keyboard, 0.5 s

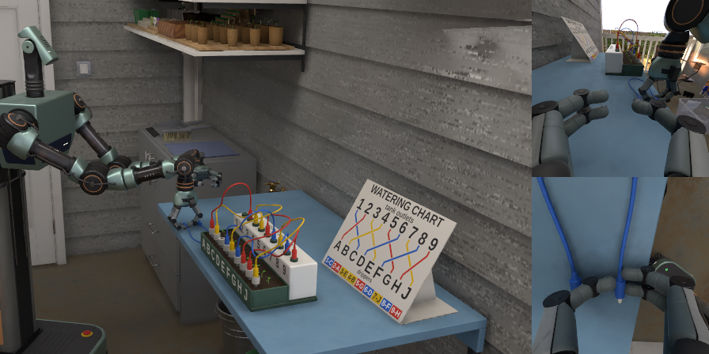R -266 843 2194, -1 100 0, -87 0 -49, 7, tips 0 -13 129, 12 9 130, -12 11 130. L -201 732 2376, 34 14 -93, -94 0 -34, 28, tips 0 23 130, 12 -22 130, -12 -22 131. Base. Camera 842, 1 28 96, 100 -2 0

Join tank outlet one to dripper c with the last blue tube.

R> r9 x7 thumb 0 1 -1 index 0 -2 -1 middle 0 -2 -1
